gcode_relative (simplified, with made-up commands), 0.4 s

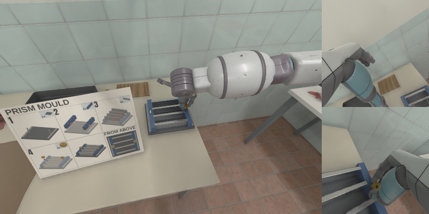R 621 -232 78, 0 0 -100, 64 -77 0, 20, tips 22 37 153, 30 77 154, 6 77 154. L 664 -72 589, 0 0 -100, -100 0 0, 119, tips 22 14 152, 30 -130 154, 6 -130 154. Base. Head -11 49. Camera 203 -16 575, 65 -13 -75, -20 -98 0

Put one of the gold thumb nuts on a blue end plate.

T1 G91 G1 X0.0 Y0.0 Z0.0 A0.0 B0.0 C0.0 S33.1
T1 M100 (thumb) -0.5 -11.3 1.1
T1 M100 (index) -0.1 11.8 1.1
T1 M100 (middle) -0.4 9.8 0.8
